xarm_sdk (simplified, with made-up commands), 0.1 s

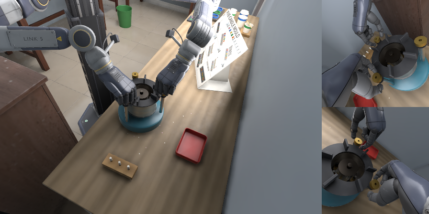R 458 -61 169, 0 -1 -100, 87 50 -1, 20, tips 15 23 124, 15 71 126, 6 44 74, -10 40 66, -22 39 60. L 490 87 171, 0 0 -100, -18 98 0, 19, tips 15 -23 124, 15 -71 125, 6 -43 74, -10 -40 66, -22 -39 59. Base. Camera 847 -221 649, -48 41 -77, 55 83 10
right.set_servo_cartesian([457.6, -60.7, 169.1, -179.7, 0.2, 120.0])
right.set_gripper_position(176)
right.move_thumb(14.7, 22.6, 124.0)
right.move_index(15.4, 71.2, 125.7)
right.move_middle(6.1, 43.8, 73.6)
right.move_ring(-10.1, 39.9, 66.1)
right.move_little(-21.6, 39.2, 59.5)
left.set_servo_cartesian([489.6, 86.5, 170.9, 179.9, -0.2, -169.7])
left.set_gripper_position(168)
left.move_thumb(14.8, -23.2, 124.0)
left.move_index(15.0, -70.9, 125.3)
left.move_middle(6.4, -43.5, 73.7)
left.move_ring(-10.0, -39.9, 65.9)
left.move_little(-21.7, -39.1, 59.2)
base.move(0.0, 0.0, 0.0)

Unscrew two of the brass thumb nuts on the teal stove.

right.set_servo_cartesian([458.8, -60.5, 169.5, -180.1, 0.1, 96.0])
right.set_gripper_position(181)
right.move_thumb(14.9, 22.2, 124.0)
right.move_index(15.4, 70.9, 125.6)
right.move_middle(6.0, 43.9, 73.9)
right.move_ring(-10.1, 40.0, 65.7)
right.move_little(-21.4, 39.1, 58.7)
left.set_servo_cartesian([490.2, 86.2, 170.2, 179.6, 0.2, -193.7])
left.set_gripper_position(172)
left.move_thumb(14.9, -23.0, 124.0)
left.move_index(14.9, -70.6, 125.3)
left.move_middle(6.3, -43.7, 73.2)
left.move_ring(-10.0, -40.0, 65.3)
left.move_little(-21.5, -39.1, 59.3)
base.move(-0.1, -0.1, 0.0)
